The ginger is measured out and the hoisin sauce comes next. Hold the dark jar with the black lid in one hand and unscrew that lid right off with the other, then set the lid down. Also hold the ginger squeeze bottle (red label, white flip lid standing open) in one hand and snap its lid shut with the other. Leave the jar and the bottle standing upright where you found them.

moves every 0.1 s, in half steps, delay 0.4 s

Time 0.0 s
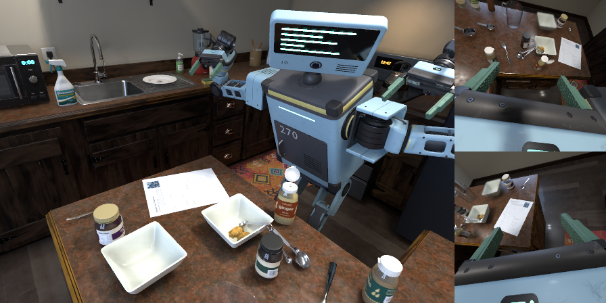C530 R476573540454555430420508559110e497606621 L619555419430563466452495588110e701581417

hold
L489506494500504498500
L470516486501512496495
L448526475503522493500
L432534465503530492497
L421544459502540488500
L413550456502552484500
L411552456501558480500
L413554456499562478495
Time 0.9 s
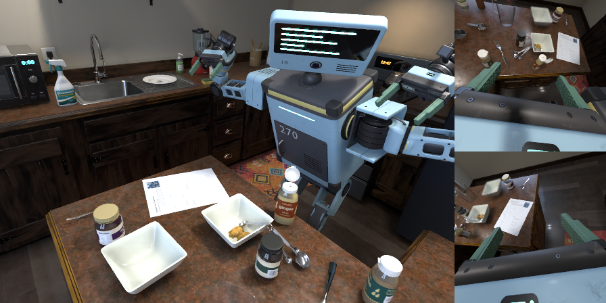C530 R476573540454555430420508559110e497606621 L611559415429566475463495593102e697582411

L419552457495562479500
L425552458493564479497
L431550460489564479500
L436548461487562480500e385512462
L438548461483562480500e410494477
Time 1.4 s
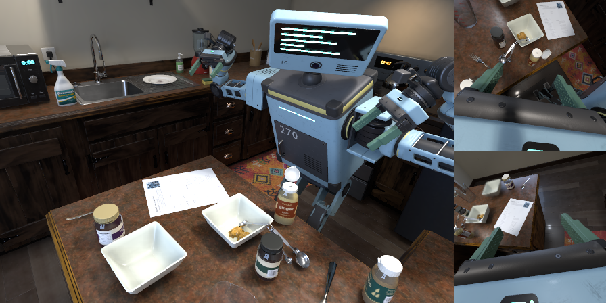C530 R476573540454555430420508559110e497606621 L588573403439578510513497599097e677586392

L442546460481562483495e421480485
L444548460480562485500e426472491
L443550458478562487497e435470495
L443548456476562489500e441466500
L443552456475564492500e440466503
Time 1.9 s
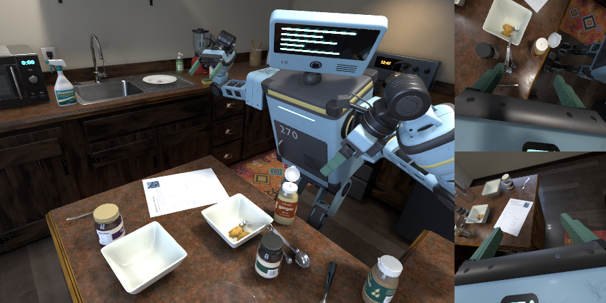C530 R476572540454555430420508559110e497606621 L569587392468590530567499574089e645591378

L441554454473562496500e448468506
L438558452473562498495e449470508
L441554454474558500500e453472509
L445554457478550501497e463480509
L454544464482540505500
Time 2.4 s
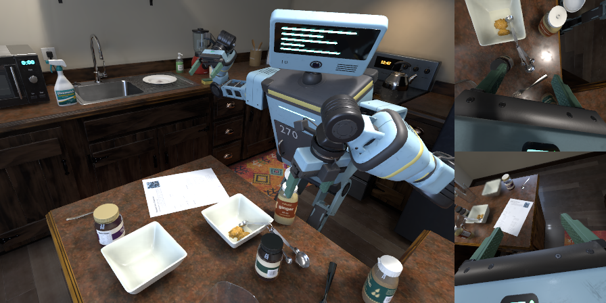C530 R476573540454555430420508559110e497606621 L553602381495598521597500523086e626583378

L464534473486528504500
L479522483492516503500
L491508493
hold
hold
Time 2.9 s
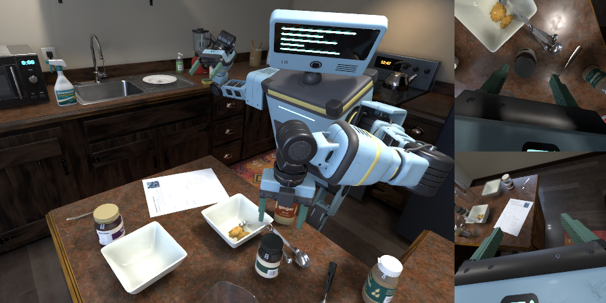C530 R476572540454555430420508559110e497606621 L540614371501600503598500479078e614577380

L500500500500504500500
L498504498500522500500
L498510498500544500500
L498516498500566500500
L500522498500582500500
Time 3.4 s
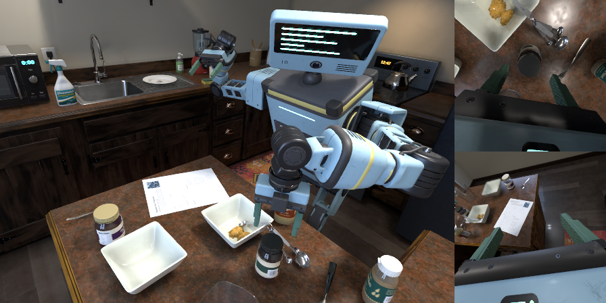C530 R476572540454555430420508559110e497606621 L537618369500600500596500472078e612579380

L500528498500590500500
L500530498498586500500
L498534500498560500500e504510497
L498534500500532500500
L500526500500512500500
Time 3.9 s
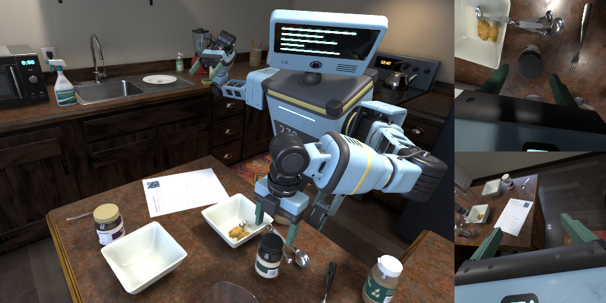C530 R476573540454555430420508559110e497606621 L536621369500600500573500432078e612581380

L500516500500504500460
L500508500500500500460
L500502500500498500460
L500500500500500500460
L500500500500500500490
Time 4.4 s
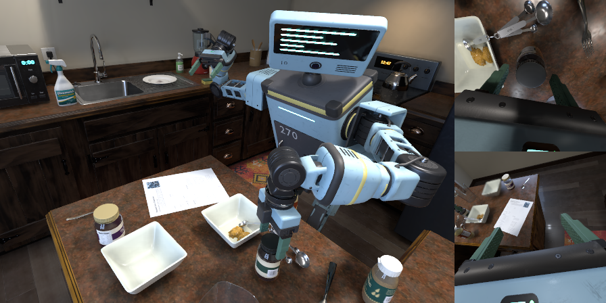C530 R476572540454555430420508559110e497606621 L536630369500600500533500406078e612584379

L500500500500500500490
L500500500500500500490
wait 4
R499512490502494500500 L500476502
R498524476504486499497 L499450504
R499534464504478499500 L496424515
R498544456504474499500 L492408529500502500500
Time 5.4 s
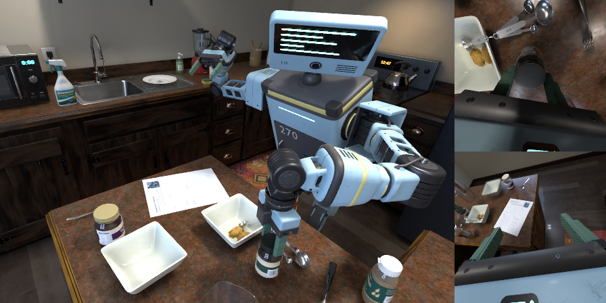C530 R476573540454555430420508559110e497606621 L536630369500600500533500406052e613585379

R501554449502470500500 L486406555500510500500
R504558447500468498497 L481416580500522500500
R508560446500466498500 L478436600500530500500e472466516
R510560446498468500500 L476454611500534500500e466468517
R514560445496470501500 L472472615500536500500e460478518
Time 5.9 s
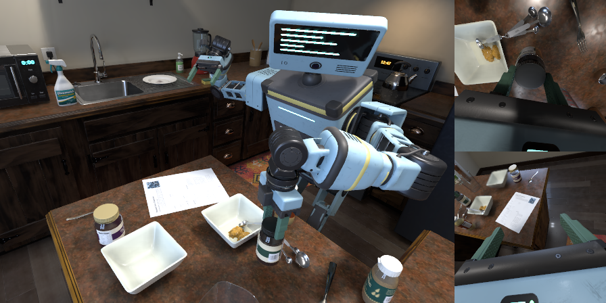C530 R476580532465557426412507547107e497609620 L536616372500600500533500406052e610579380

R516560447494470499497 L473482617500536500500e453486521
R520558446492470499500 L471488619500536500500e449486526
R523560448492472501500 L471496619500536500500e444488530
R527560450490474501500 L473504621500536500500e440494533
R529556451490474499497 L473510617500534500500e439496537
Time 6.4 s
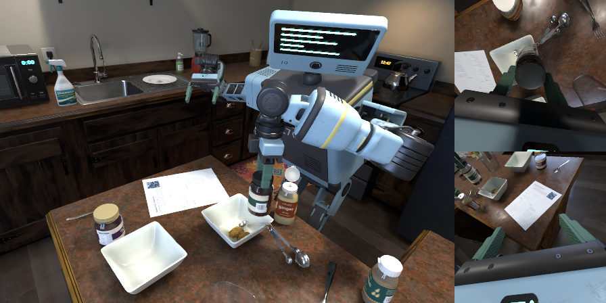C530 R478596517489557419402507518104e499614620 L529601399500600500506500400052e601570385

R533556451488474500500 L471514619502536500500e436496544
R536556454488476502500 L472524615502536500500
R538554456486478502500 L474534611500536500500
R538550458486480500497e484526476 L477540602500532500500
R543552459486482500500 L479558594500528500500
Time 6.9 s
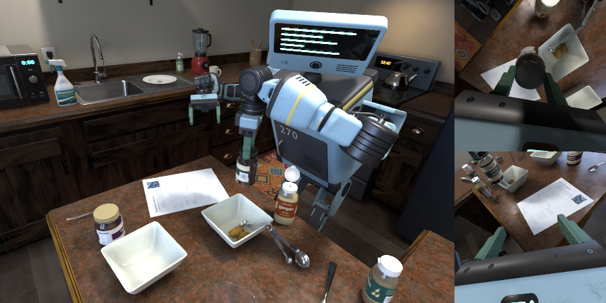C530 R485613503512550414401507491098e498613619 L521601432500600499472499404052e585568394

R547550459486482500500 L480572582500522500500
R545544465486484500500 L486572557502512500500
R540536472488486502497 L492566531
R531528479492490501500 L498552512
R522520485494494501500 L501536504
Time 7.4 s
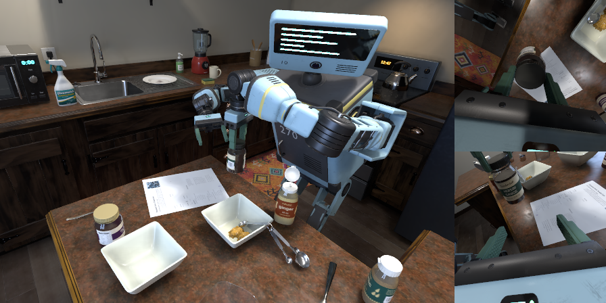C530 R495626492528541413404505472095e494618614 L515610459500600500446500416052e569572408

R511512492 L500524502
R504504499 L500516500
L500506500
hold
hold
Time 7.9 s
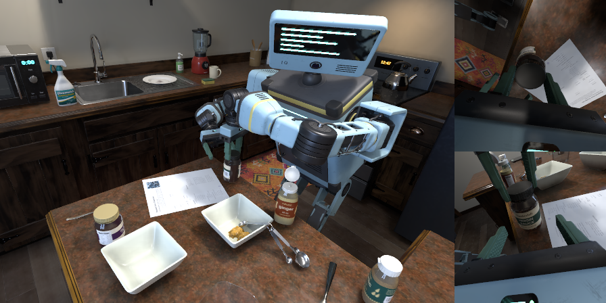C530 R506636484539531413409500459092e496633606 L512628470500600500439500421052e563580412

R506508489500500498497
R515516478500500498497
R521520465
R522522458502500500500
R523520452 Le502492500
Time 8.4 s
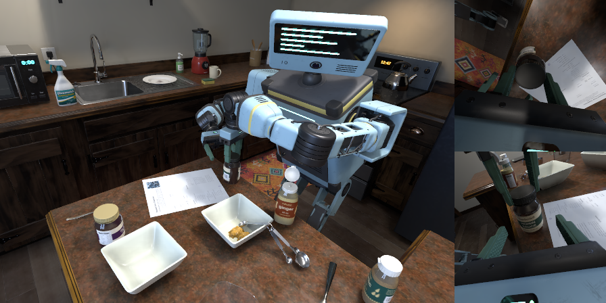C530 R507637483539531413409500459091e497634606 L512630470500600500439500420052e563582412

R523520450
R522518456
R519514465500500500493
R512510472
R507508481500500500460
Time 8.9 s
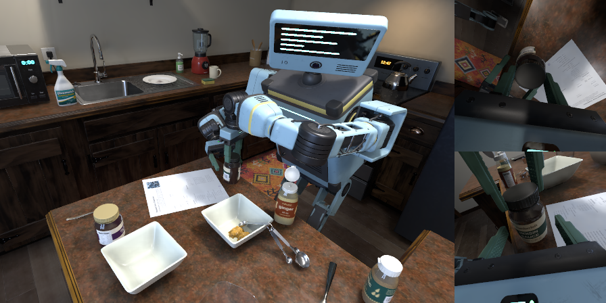C530 R513642472539531413409501459089e496642596 L512630470500600500439500420052e563581412

R504504489500500500460
R502500498500500500460
R500500498500500500490
R500500498500500500490
R500500498500500500490
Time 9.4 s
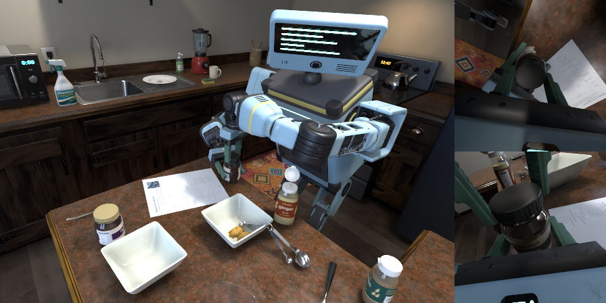C530 R517646464540531414409501458063e497649587 L512630470500600500439500420052e563581412

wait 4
L500502500500486500500
L500502500500466500500
L500502500500440500500
L500502500500416500500
L498502500500398500500
L500502500500390500500
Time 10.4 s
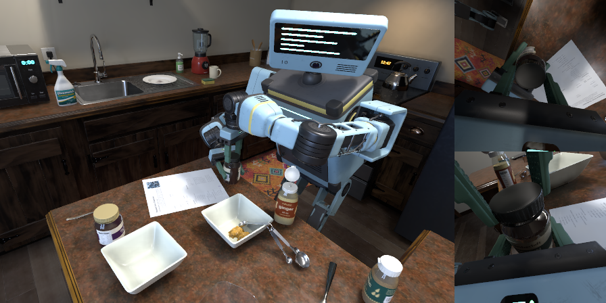C530 R517646464541531414410501457063e496649586 L512630470500600500441500419052e563580412

L500502502500390500500
L500502502502390500500e500488502
L500502502502390498500
L500502502502392498500
L500502502502392500500
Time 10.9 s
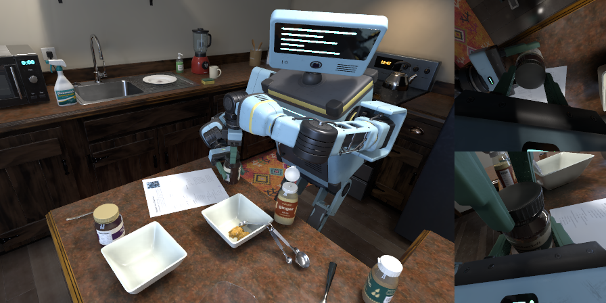C530 R517646464540531414409501458063e497649586 L512630470500600500511500401052e564579412

L500502502502392500500e504480501
L500502502502392500500
L500502502502392500500
L500502502504392499500
L500502502504394499500
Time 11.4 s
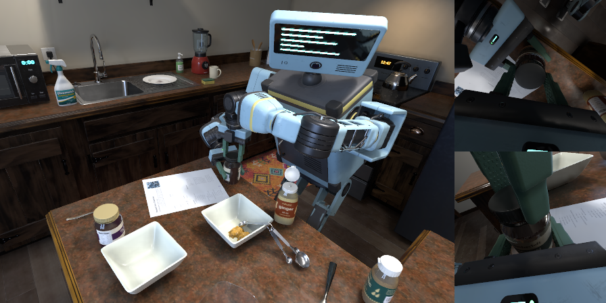C530 R517646464540531414409501458063e496649586 L512630469499600499590500457052e564575412

L500502502502394500500
L501502504502394500500
L500502502502394500500e505480503
L500502502504392501500
L500502502502392502500
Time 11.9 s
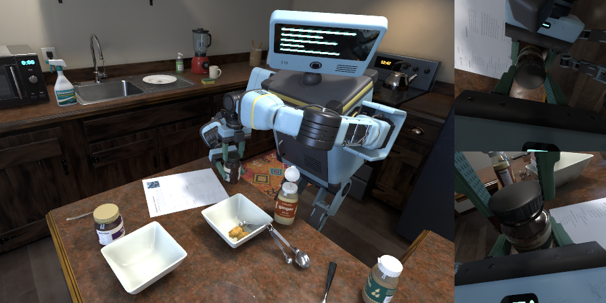C530 R517646464540531414409501458063e496649586 L512630469500600499585501553052e565571413

L500502502502392500500
L500504502502392500500e503476510
L500504502502392502500
L500504502502392502500
L500504502502394500500
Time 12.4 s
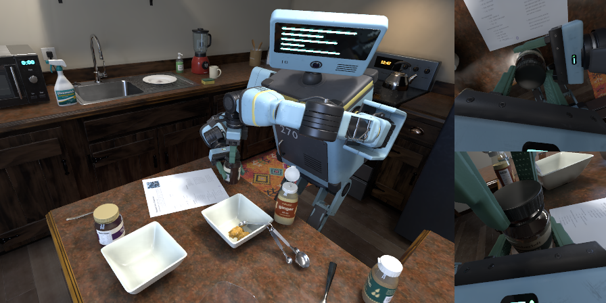C530 R517646464540531414409500458063e497649586 L512630470500600499501501600052e566565414

L500504502502394500500
L500504500500396500500
L502504500500414500500e504474516
L502502500500438500500
L502498500500466500500
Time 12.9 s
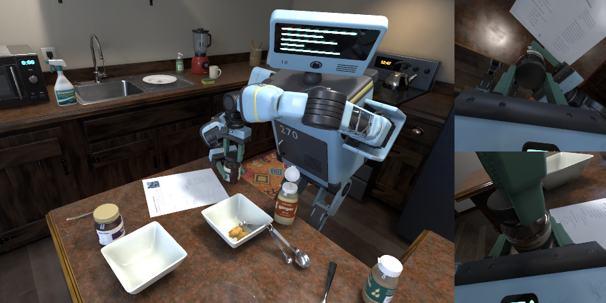C530 R517646464540531414409500458063e497649586 L512629470500600500416500554052e567559417

L500494500
L500492500
hold
hold
hold
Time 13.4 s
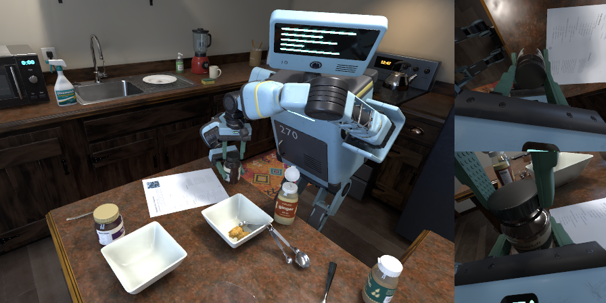C530 R517646464540531414409501458063e497649586 L512629470499600500401499489052e568553420

L503476495500504500500
L508456489500512500500
L518458473500530500500
L528476455500550500500
L536500442500564500500
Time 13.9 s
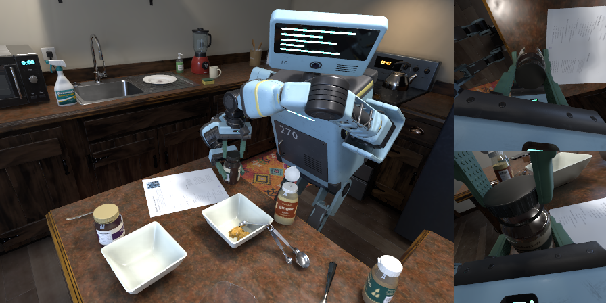C530 R517646464540531414409501458063e497649586 L512628470500600500401500489052e568553420

L541522435500570500500
L543542433500572500500
L541562435500572500500
L535586448500568500500e525554452
L527600462500558500500e511558466
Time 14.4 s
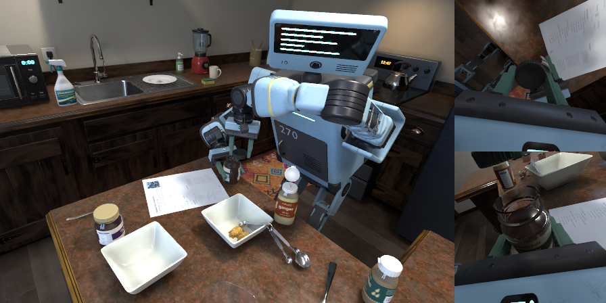C530 R516646464540531414409501458063e497649586 L518621461499600500403499523052e576552411

L517596477500536500500e499550480
L509580491500514500500
L502556498
L500538500
L500526500
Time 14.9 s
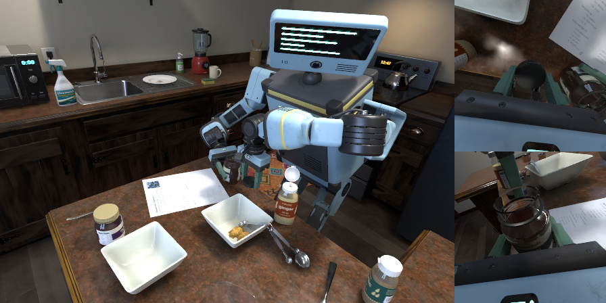C530 R517646464540531414409501458063e497649586 L529643445500600500438500579052e584565396

L500518500
L498510500
hold
hold
L498498498500500500500
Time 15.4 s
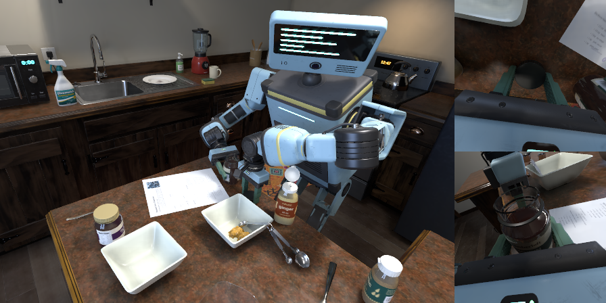C530 R517646464540531414409501458063e496650586 L529655444500600500441500581052e582573394

hold
hold
hold
hold
L500498500
hold
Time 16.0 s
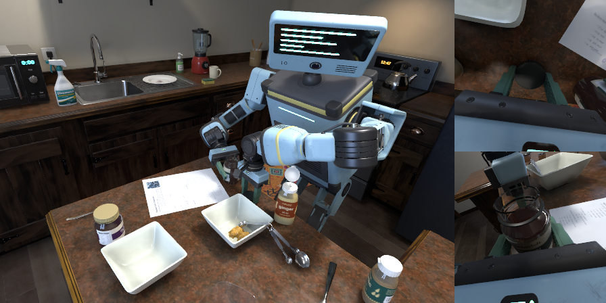C530 R517646464540531414409501458063e496650586 L529655444500600499441501581052e582573395

hold
hold
L500502500500500500520
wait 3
L500498500
L500482502502500500500
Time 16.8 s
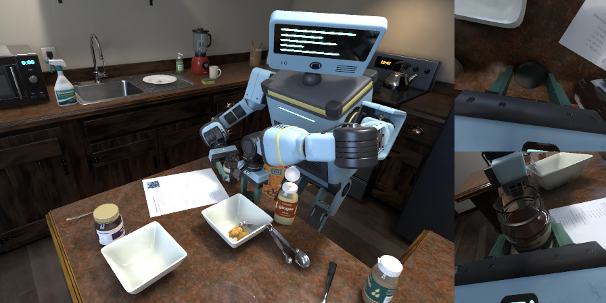C530 R517646464540531414409501458063e496650586 L529655444500600499441501581068e582573395

L500462502
L501436506499504504500
R500500500500500500525 L502416512493512509518
L497406523487526522500
L495410533483540535500e524434515
L494426543482546543500
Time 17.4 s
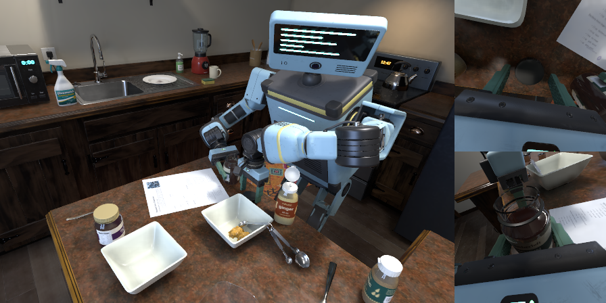C530 R517646464540531414409501458063e496650586 L529651444500600500441500580072e583572394

R498498502 L493446550484546545500
R494494513 L488464556489546546500
R488490528 L485480561493546546500
R480484543 L482498557498542541500
R474478554 L481514549501534534500e485528492
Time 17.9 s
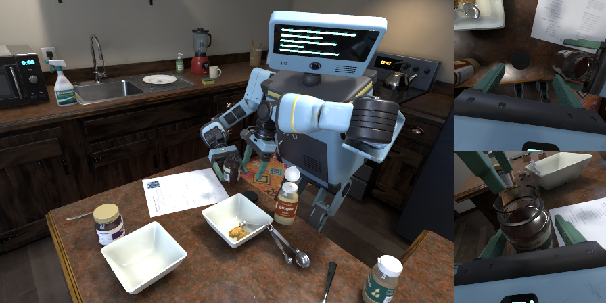C530 R517646464540531414409501458088e496650586 L528628451474596492465499594090e589556397

R471472561500500502500 L481526533502522524500
R471468565 L481530519502512514500
R476468558498500500500 L477532509
R479470548 L472534504
R483474535 L462542504500500500500e469526511
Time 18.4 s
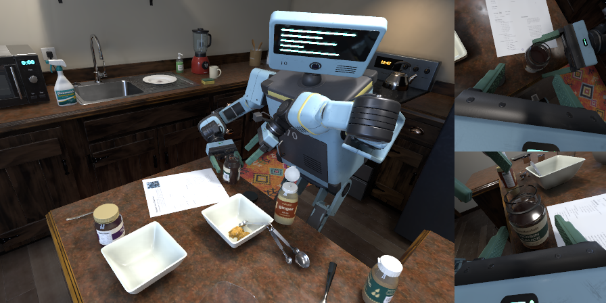C530 R512642473540531414409501458088e496643595 L524624466438578503504499600090e588557397

R489480524 L456548504
R496490511 L458546504
R498498502 L464540503500500500492
L472528502
L480520501500500500460
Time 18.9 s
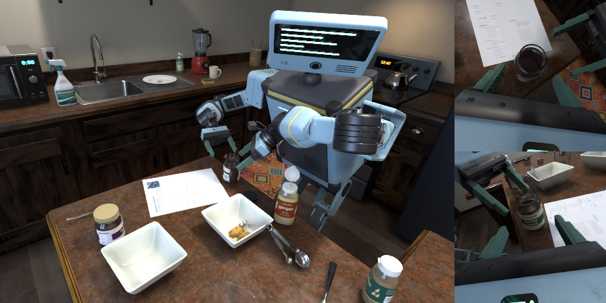C530 R506634487539531413409500459088e497629610 L516634469433574507510499600090e581566398

L490512501500500500460
L498504500500500500460
L502502502502500500490
L502502502502500500490
L502502502502500500490
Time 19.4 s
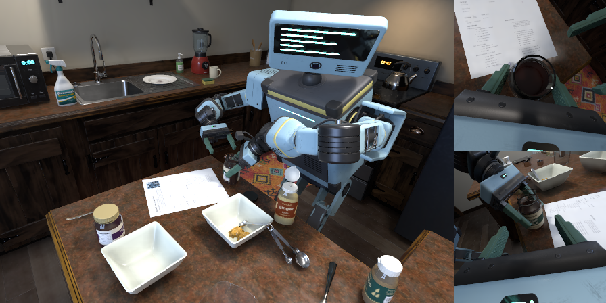C530 R505633489539531413409500459088e497628611 L508643470434574507510499600075e574574401

hold
hold
L500502502502500498500
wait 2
L502480500e508478499
L503454495e518458497
Re500500498 L505426481500498502500e537444489
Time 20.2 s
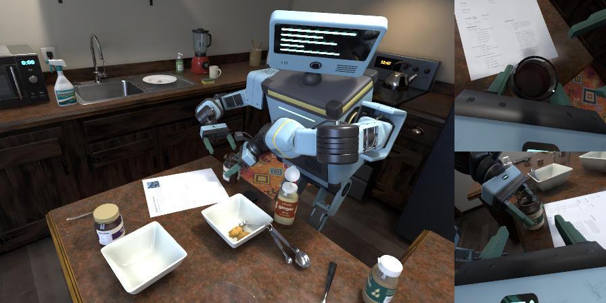C530 R505633489539531413409500459088e497628611 L507644470433574507510500600063e574575401

L513414464498496500500e552440482
L521414436500490500500e575442471
L526424415500486500500e591454460
L530438399500484500500e601470457
L532454388500482500500e603486459
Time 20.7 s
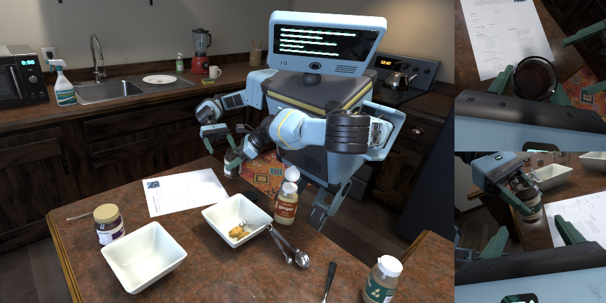C530 R505633489539531413409500459088e497628611 L508633467433574507509499600063e578567400

L534468386500482500500e603500461
L533474382498482500500e602510465
L533482380498482500500e597518472
L533490378500482500500e592526476
L531496378500482500500e582530482
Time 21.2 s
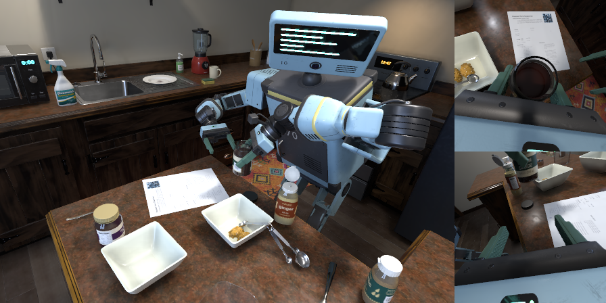C530 R505633489539531413409500459088e497628611 L516616442433575498495499600063e602557390

L527504381500482500500e573528487
L525514381500482500500e561532491
L523522383500482500500e553534492
L522536386498484500500e540534494
L518550390498484500500e529536494
